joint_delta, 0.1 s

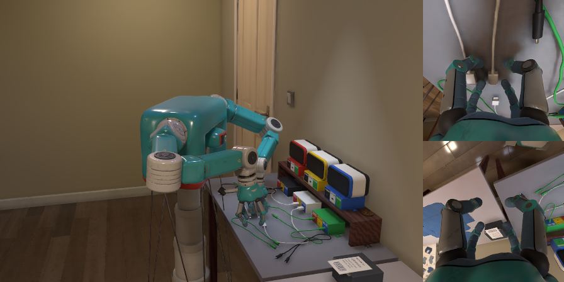R joints 43 84 -45 135 78 -81 10, 348 -332 215, 16 2 -99, 62 78 12, 55, tips 0 -34 123, 34 0 123, 0 34 123, -34 0 123. L joints 56 43 -93 122 48 -69 -17, 279 139 16, 5 -10 -99, 42 90 -8, 46, tips 0 29 123, 30 0 123, 0 -30 123, -30 0 123. Torso joints 508. Base. Camera 570 -1514 816, -28 92 -27, 96 29 -1

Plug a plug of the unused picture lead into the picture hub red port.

R500499500499500500500500t500499500i500500500m500500500r500500500 L496499498494495504498491t500495500i495500500m500505500r505500500 B500500500
